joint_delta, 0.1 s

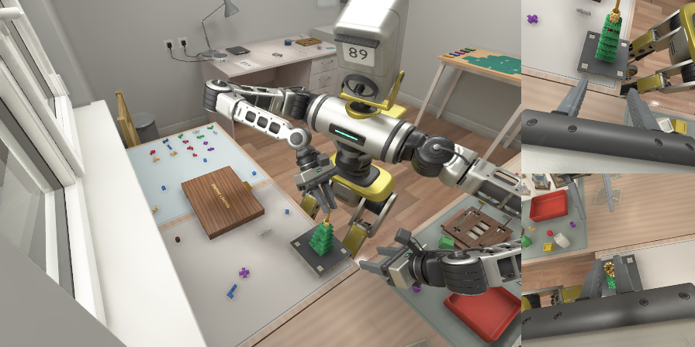R joints 107 29 -98 135 -108 41 41, 287 77 215, 14 69 -71, 98 -20 0, 17. L joints 57 87 -62 120 -51 72 -77, 306 233 156, -14 -69 -71, -98 20 0, 60. Torso joints 341. Base. Camera 763 273 759, -54 -52 -66, -69 72 0

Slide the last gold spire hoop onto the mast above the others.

R498492502496496503506492 L500500500500501500500500 B500500500
